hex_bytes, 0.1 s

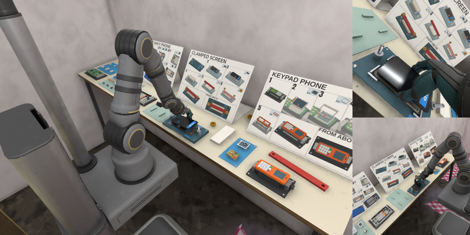R -21 637 828, -7 100 1, 71 4 71, 57, tips 14 6 105, 20 79 105, 5 71 105. Base. Camera 680, -5 59 81, 100 9 0

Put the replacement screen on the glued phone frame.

8007FD81D7C18037EE7BC7EC801801800800800800800800800800800
